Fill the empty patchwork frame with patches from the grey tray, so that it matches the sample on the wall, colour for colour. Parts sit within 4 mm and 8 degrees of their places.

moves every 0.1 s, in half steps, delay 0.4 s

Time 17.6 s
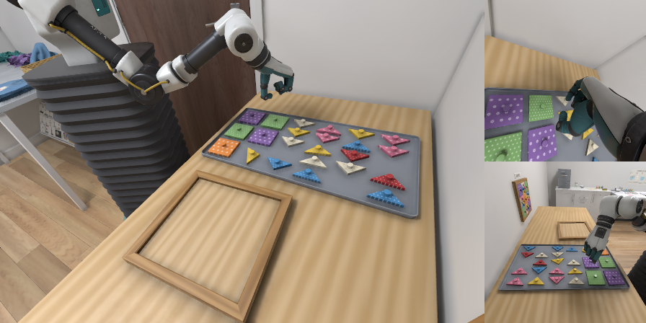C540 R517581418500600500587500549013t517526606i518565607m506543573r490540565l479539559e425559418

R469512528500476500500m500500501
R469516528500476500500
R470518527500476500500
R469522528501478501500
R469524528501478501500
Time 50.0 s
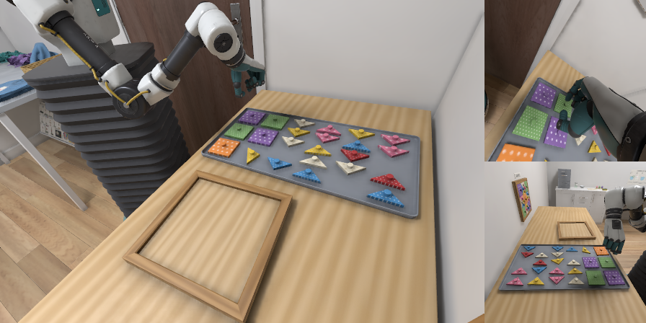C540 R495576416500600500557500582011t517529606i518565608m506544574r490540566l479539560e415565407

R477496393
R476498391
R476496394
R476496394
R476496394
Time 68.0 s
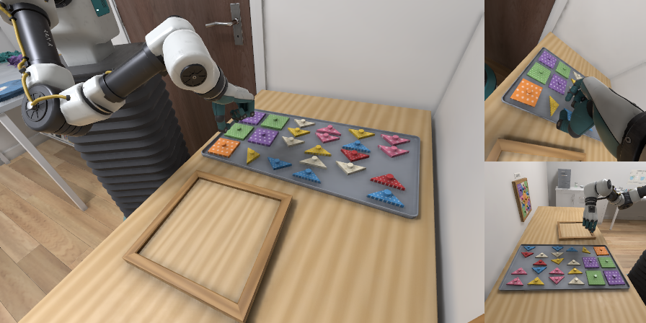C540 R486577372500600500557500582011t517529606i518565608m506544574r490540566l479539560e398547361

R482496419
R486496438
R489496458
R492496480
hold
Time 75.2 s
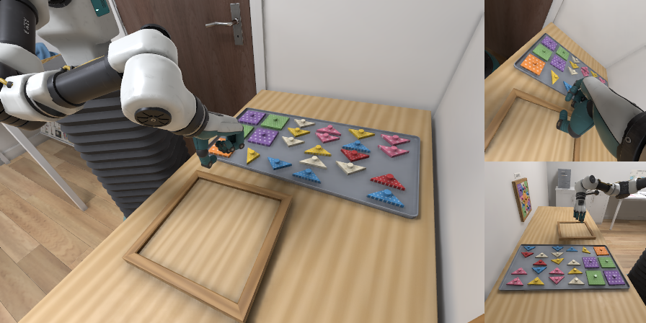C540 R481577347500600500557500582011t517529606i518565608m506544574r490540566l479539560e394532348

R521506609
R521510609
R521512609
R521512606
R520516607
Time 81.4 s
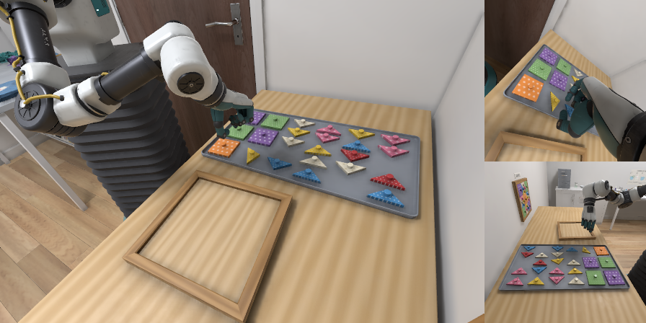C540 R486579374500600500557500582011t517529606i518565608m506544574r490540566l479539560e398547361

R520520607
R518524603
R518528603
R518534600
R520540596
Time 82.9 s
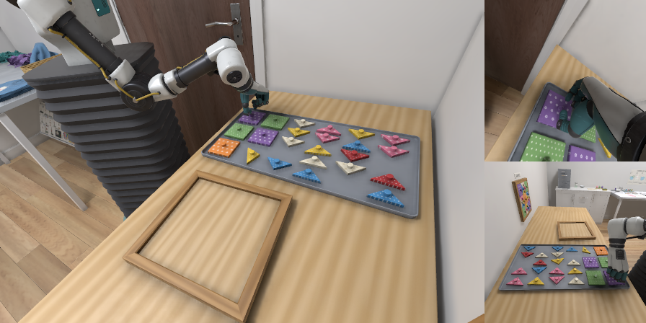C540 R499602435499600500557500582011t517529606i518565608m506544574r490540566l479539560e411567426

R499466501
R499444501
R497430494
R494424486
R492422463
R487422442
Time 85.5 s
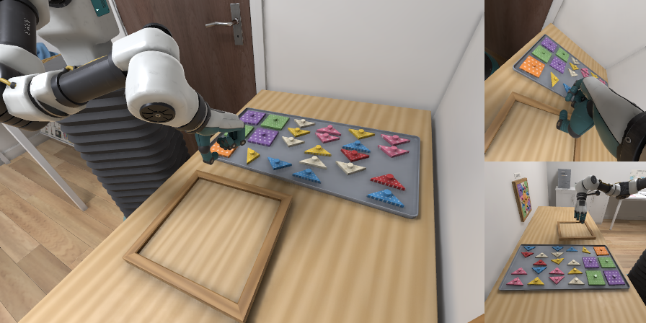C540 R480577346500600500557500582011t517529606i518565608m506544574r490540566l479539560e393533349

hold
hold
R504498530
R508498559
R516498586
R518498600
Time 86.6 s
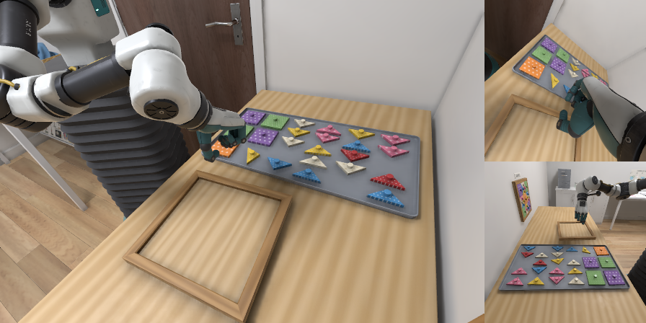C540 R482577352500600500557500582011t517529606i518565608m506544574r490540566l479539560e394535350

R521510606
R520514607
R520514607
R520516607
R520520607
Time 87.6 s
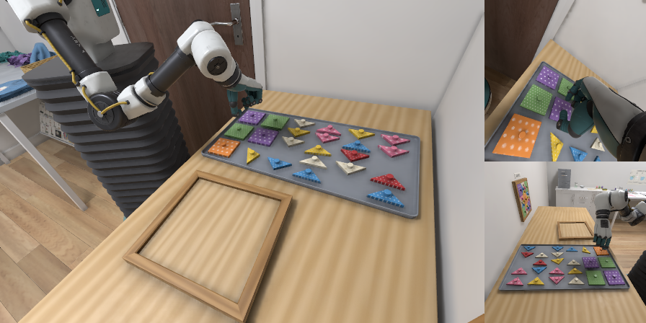C540 R493584406500600500557500582011t517529606i518565608m506544574r490540566l479539560e409564393

R511546562
R506544540
R501536521
R500518508
R499504504
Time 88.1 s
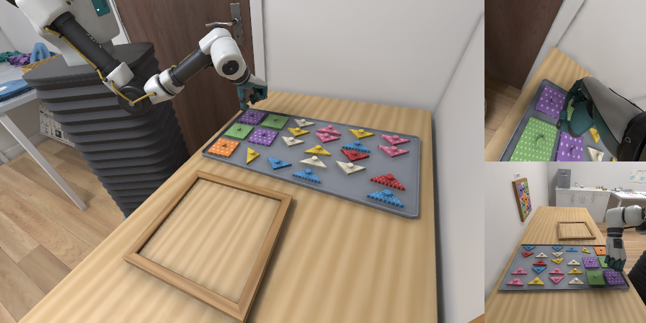C540 R498594430500600500557500582011t517529606i518565608m506544574r490540566l479539560e412567421

hold
hold
R499494501
R499488501
R499466501
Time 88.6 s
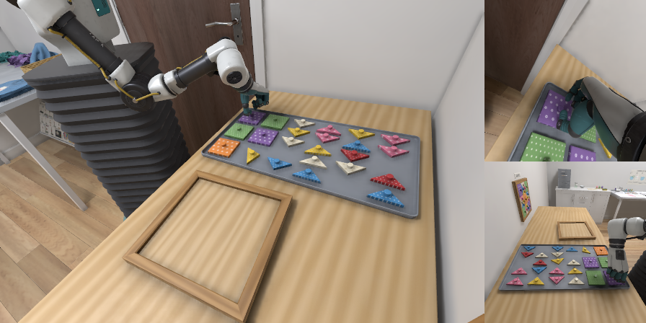C540 R499602435500600500557500582011t517529606i518565608m506544574r490540566l479539560e411567426

R499442499
R497428494
R494426486
R492422466
R487422442
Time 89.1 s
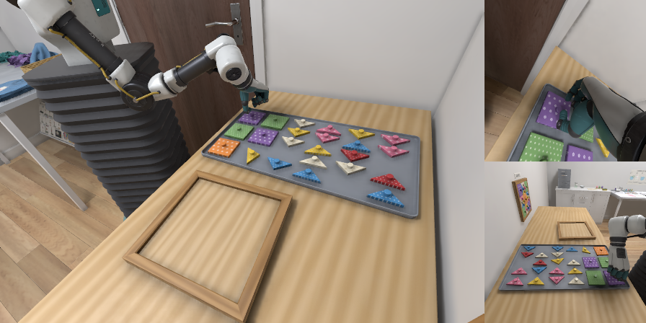C540 R499598435500600500557500582011t517529606i518565608m506544574r490540566l479539560e412567426

R482440417
R477462401
R475484395
R476492394
R477498395
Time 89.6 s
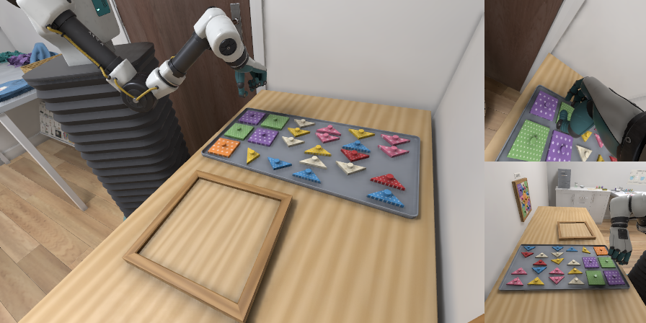C540 R497580426500600500557500582011t517529606i518565608m506544574r490540566l479539560e416565419

R476496394
R475498393
R475496393
R476498391
R476496394
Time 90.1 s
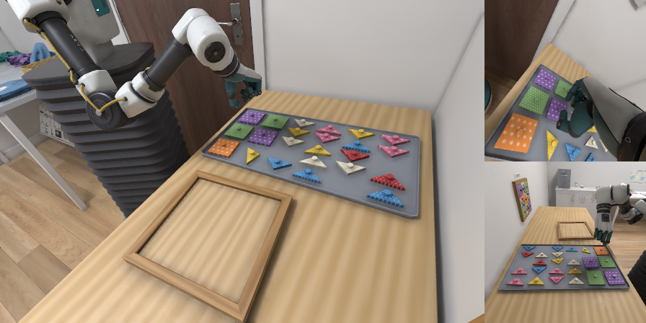C540 R492577399500600500557500582011t517529606i518565608m506544574r490540566l479539560e409562387

R476496394
R476496394
R476498394
R477496395
R479496405
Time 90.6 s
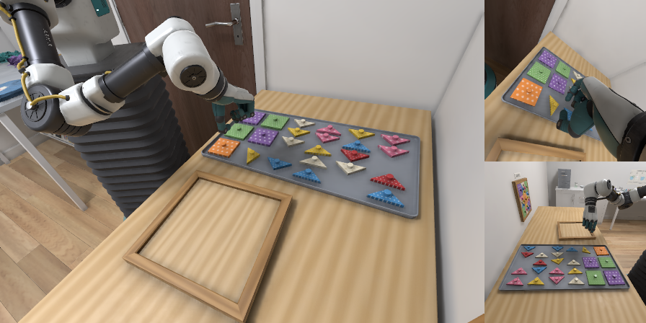C540 R486577372500600500557500582011t517529606i518565608m506544574r490540566l479539560e398547361

R482496419
R484496439
R489496458
R493496479
hold
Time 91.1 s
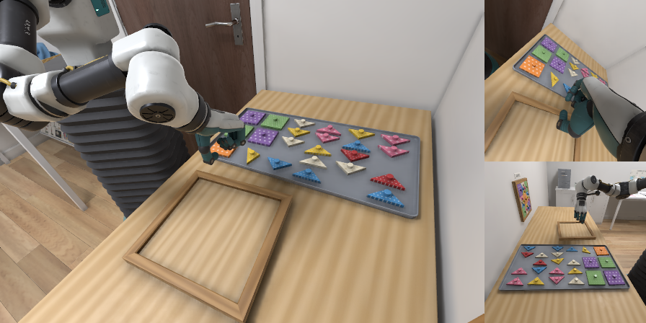C540 R480577345500600500557500582011t517529606i518565608m506544574r490540566l479539560e394533349

hold
hold
R503498531
R510498561
R516498586
R520498599
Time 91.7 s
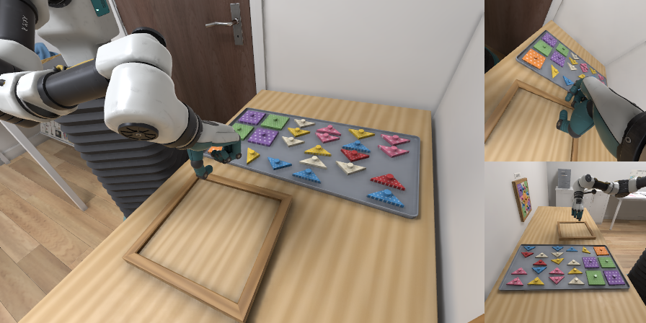C540 R479577337500600500557500582011t517529606i518565608m506544574r490540566l479539560e395530347

R521502606
R521504612
R521504609
R521504606
R521508606
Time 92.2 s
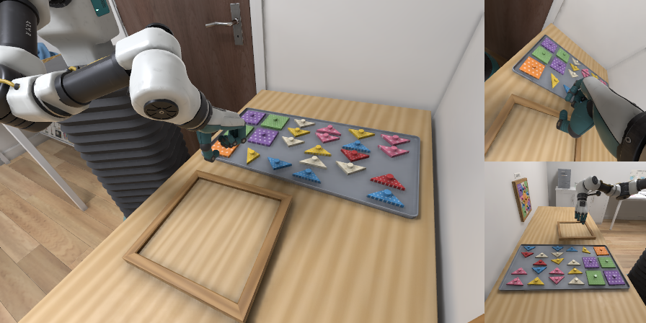C540 R482577352500600500557500582011t517529606i518565608m506544574r490540566l479539560e394535350

R521510609
R520512610
R520514607
R520518607
R521520606
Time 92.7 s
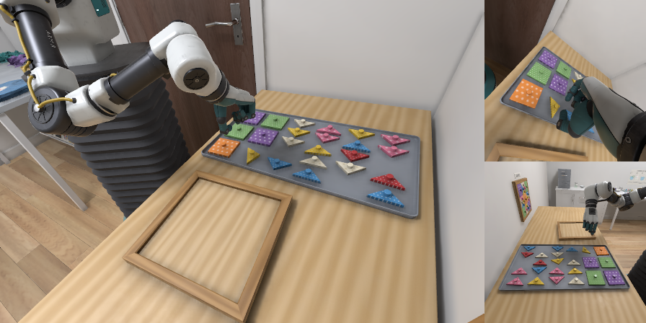C540 R488579379500600500557500582011t517529606i518565608m506544574r490540566l479539560e400551365

R520524605
R518530603
R518534600
R518540595
R513546581
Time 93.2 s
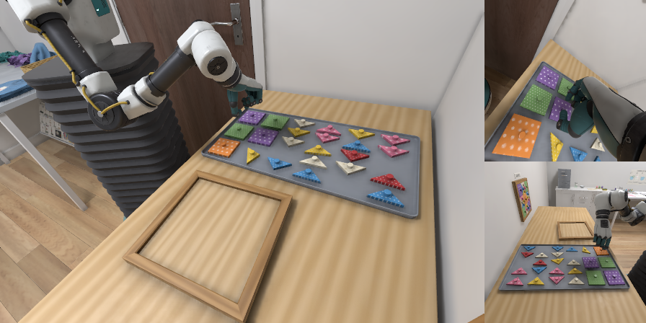C540 R493584406500600500557500582011t517529606i518565608m506544574r490540566l479539560e409564393

R510548564
R506542540
R503534520
R499520507
hold
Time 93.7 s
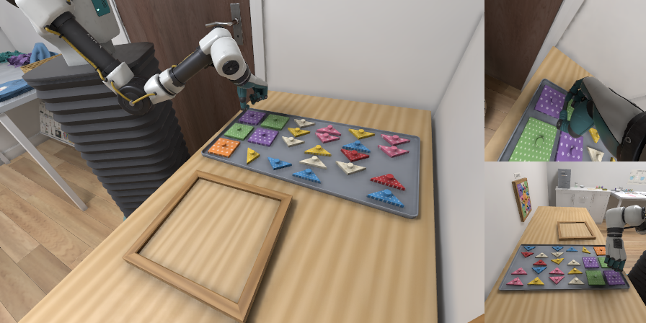C540 R498594430500600500557500582011t517529606i518565608m506544574r490540566l479539560e412567421

hold
hold
R500494503
R500488503
R499466501
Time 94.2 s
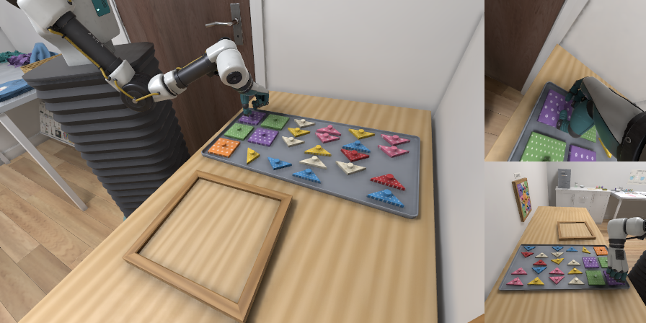C540 R499602435500600500557500582011t517529606i518565608m506544574r490540566l479539560e411567425

R497444500
R499428496
R496426487
R492420463
R486424441
R480440418
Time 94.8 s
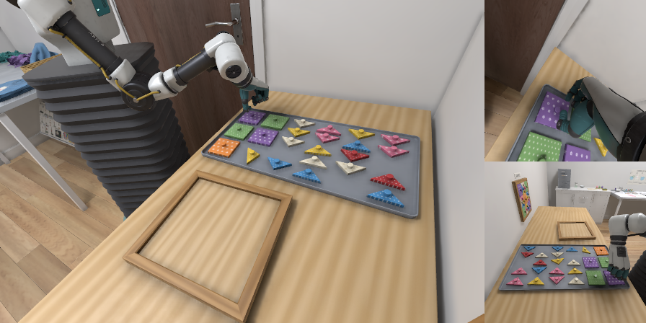C540 R499596435500600500557500582011t517529606i518565608m506544574r490540566l479539560e412567426

R477462404
R476482394
R477492393
R475496393
R475498393
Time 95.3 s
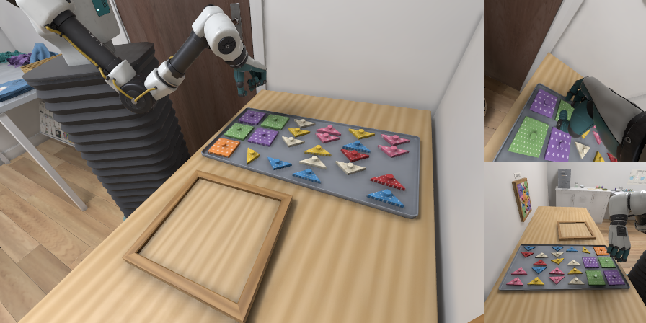C540 R497579424500600500557500582011t517529606i518565608m506544574r490540566l479539560e416565414

R475498393
R476496394
R476496394
R476496394
R476498394
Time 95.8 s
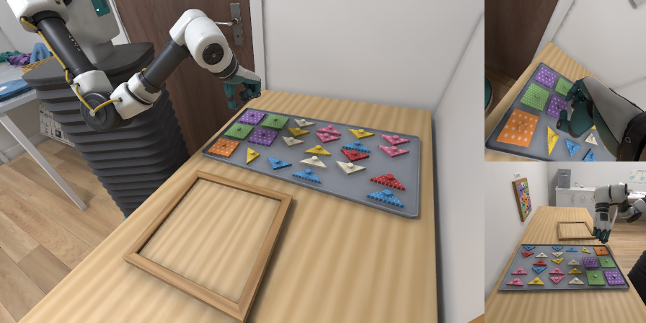C540 R491577396500600500557500582011t517529606i518565608m506544574r490540566l479539560e407559381

R476498394
R476498394
R477496395
R479496405
R480496418
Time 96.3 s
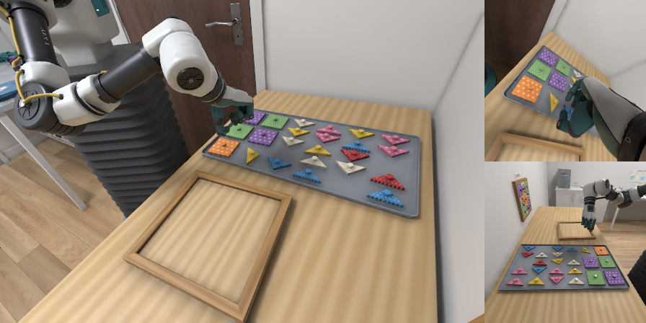C540 R485577369500600500557500582011t517529606i518565608m506544574r490540566l479539560e397544357

R484496439
R489496455
R493496479
hold
hold
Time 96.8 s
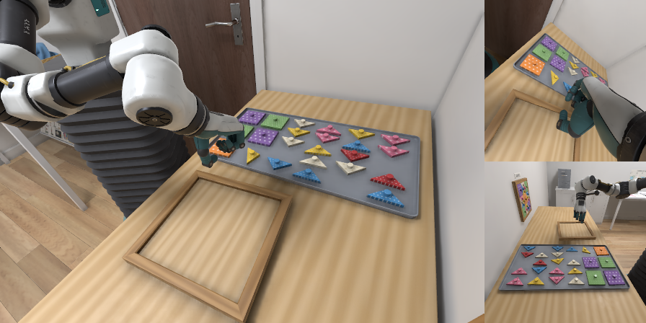C540 R480577344500600500557500582011t517529606i518565608m506544574r490540566l479539560e394532348

hold
R504498530
R511498559
R516498586
R518498600
R520500607
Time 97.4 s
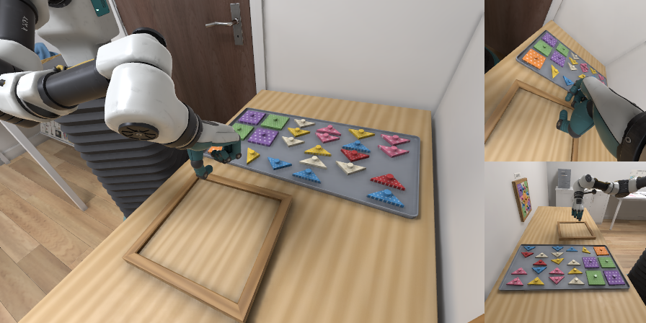C540 R479577338500600500557500582011t517529606i518565608m506544574r490540566l479539560e395530347

R521502609
R521504606
R521506609
R521508609
R521510609
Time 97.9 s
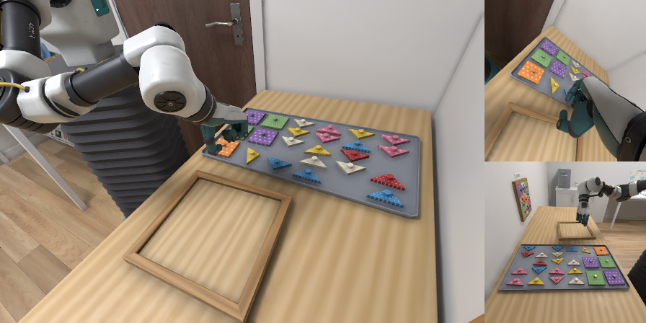C540 R483578358500600500557500582011t517529606i518565608m506544574r490540566l479539560e394538352

R521512606
R521514609
R520518607
R520520607
R520524605
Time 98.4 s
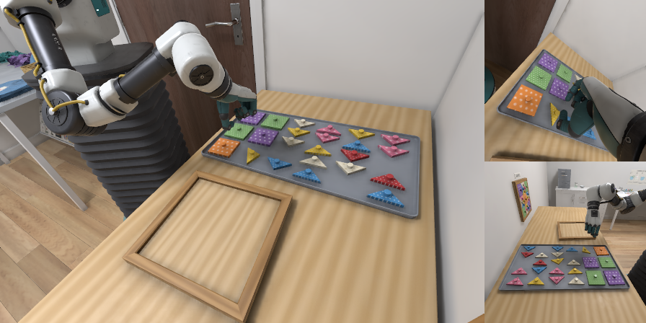C540 R489580384500600500557500582011t517529606i518565608m506544574r490540566l479539560e402554370

R518528603
R518536600
R517540596
R514546579
R510546564
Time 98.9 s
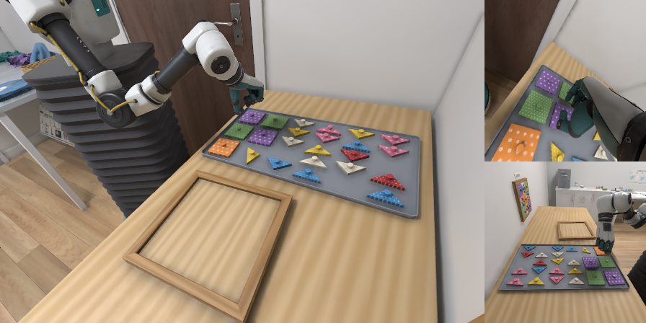C540 R494586411500600500557500582011t517529606i518565608m506544574r490540566l479539560e410566400

R506544540
R503536523
R500520508
hold
hold
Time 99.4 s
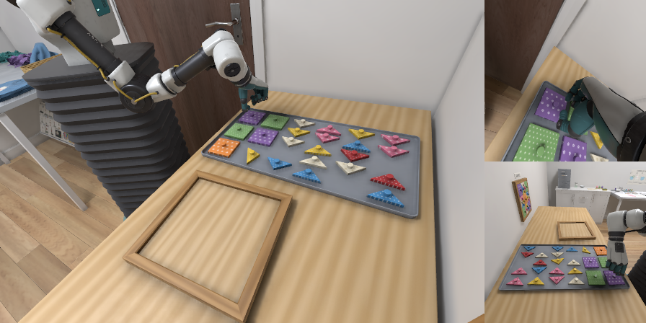C540 R499597433500600500557500582011t517529606i518565608m506544574r490540566l479539560e412567423

hold
R499494501
R499486501
R499464501
R500442500
R499430496
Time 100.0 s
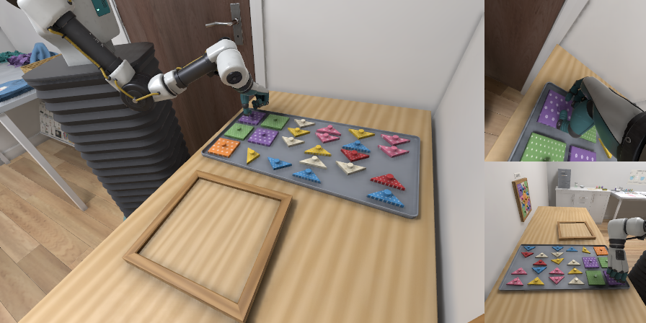C540 R499602435500600500557500582011t517529606i518565608m506544574r490540566l479539560e411567426

R496426487
R490422465
R486422441
R482440417
R479462402
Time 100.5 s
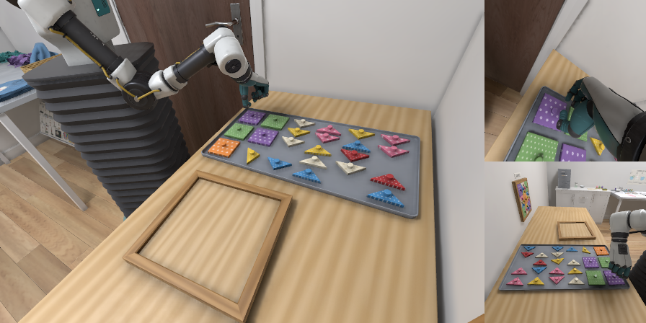C540 R499593435500600500557500582011t517529606i518565608m506544574r490540566l479539560e413566426

R475484395
R475494395
R476496394
R477496393
R476498394
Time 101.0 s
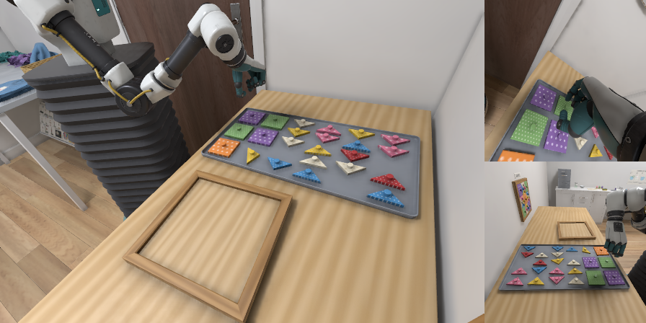C540 R496577418500600500557500582011t517529606i518565608m506544574r490540566l479539560e415565407

R475498393
R476496394
R476496394
R475496393
R476496391
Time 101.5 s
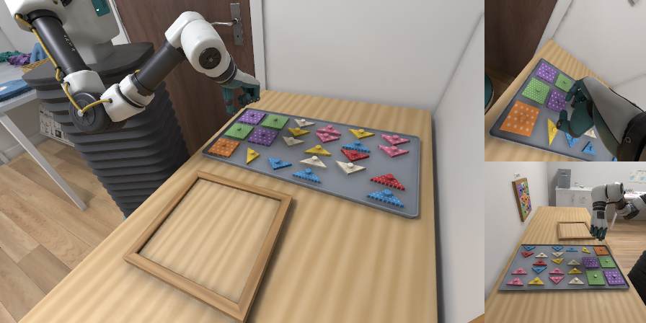C540 R490577391500600500557500582011t517529606i518565608m506544574r490540566l479539560e405557375

R477496393
R477498395
R477496404
R480496418
R484496439
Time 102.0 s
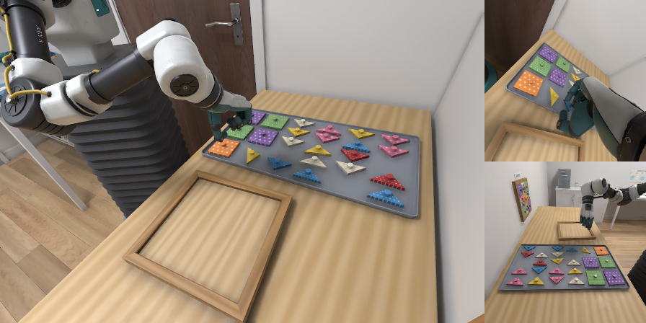C540 R484577363500600500557500582011t517529606i518565608m506544574r490540566l479539560e395541354

R489498458
R493496479
R496496493
hold
hold
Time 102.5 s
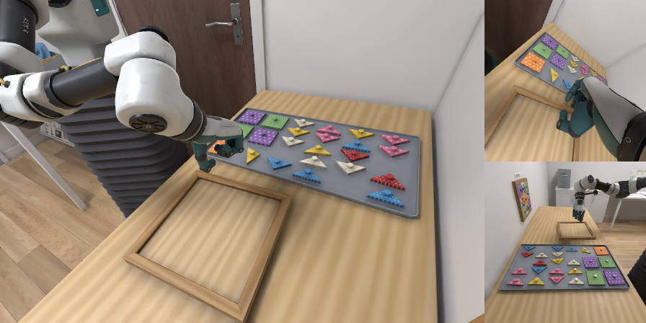C540 R480577341500600500557500582011t517529606i518565608m506544574r490540566l479539560e394531348

hold
R504498530
R510498561
R516498589
R518498600
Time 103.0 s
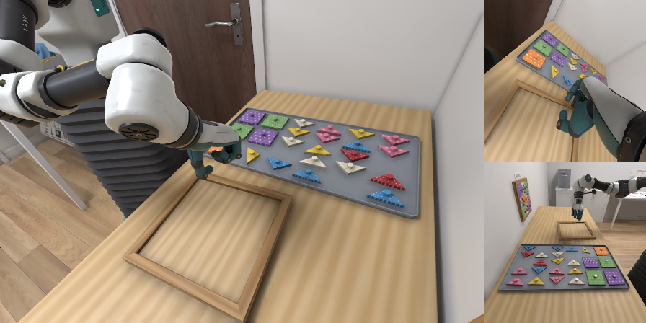C540 R479577337500600500557500582011t517529606i518565608m506544574r490540566l479539560e395530348

R520502607
R521502609
R521504606
R521506606
R521508609
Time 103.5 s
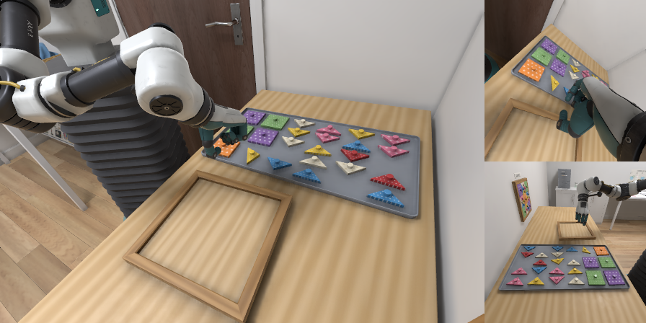C540 R482577355500600500557500582011t517529606i518565608m506544574r490540566l479539560e394536350

R520510607
R521512609
R521514609
R520516605
R520520605
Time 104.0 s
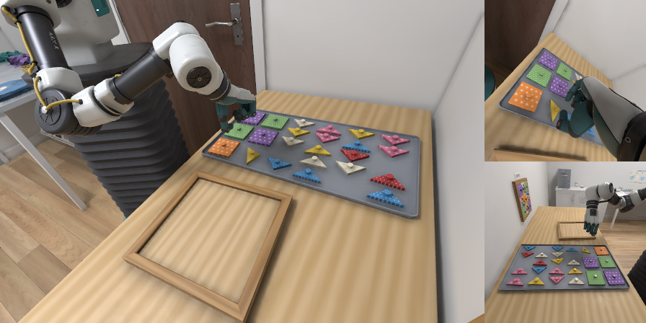C540 R488580382500600500557500582011t517529606i518565608m506544574r490540566l479539560e400551365

R518524603
R518530603
R520534602
R520540596
R514546582
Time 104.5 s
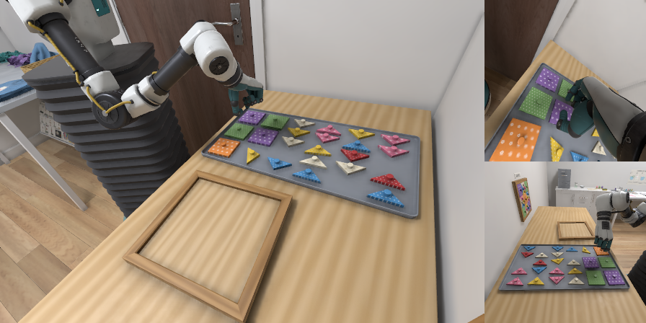C540 R494585408500600500557500582011t517529606i518565608m506544574r490540566l479539560e409564393

R510548564
R506542540
R501534521
R499520507
hold
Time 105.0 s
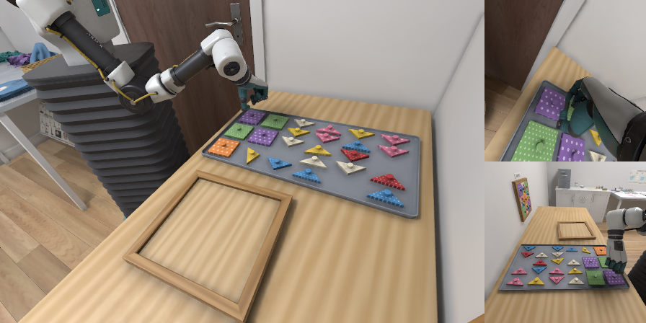C540 R498596431500600500557500582011t517529606i518565608m506544574r490540566l479539560e412567421

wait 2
R499494501
R499486501
R499466501
R499444501
R497428497
